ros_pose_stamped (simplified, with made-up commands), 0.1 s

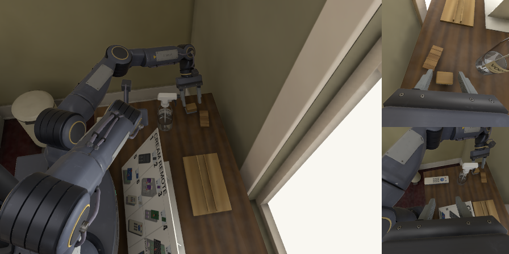R 262 211 338, 5 57 -82, 100 -8 0, 51. L 536 457 61, 6 -61 -79, -100 -9 0, 63. Base. Camera 284 -318 1069, 18 53 -83, 97 -22 7
right_pose: {position: {x: 0.2623, y: 0.2109, z: 0.3376}, orientation: {x: -0.702, y: -0.646, z: -0.220, w: 0.204}}
right_gripper: {position: 0.0505}
left_pose: {position: {x: 0.5365, y: 0.4575, z: 0.0611}, orientation: {x: 0.698, y: -0.639, z: 0.239, w: 0.217}}
left_gripper: {position: 0.0632}
base: {forward: 0.0000, left: 0.0000, turn_left: 0.000}

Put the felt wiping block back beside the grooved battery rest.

right_pose: {position: {x: 0.2623, y: 0.2110, z: 0.3376}, orientation: {x: -0.702, y: -0.646, z: -0.220, w: 0.203}}
left_pose: {position: {x: 0.5344, y: 0.4785, z: 0.0923}, orientation: {x: 0.697, y: -0.640, z: 0.239, w: 0.218}}
base: {forward: -0.0001, left: 0.0001, turn_left: 0.000}
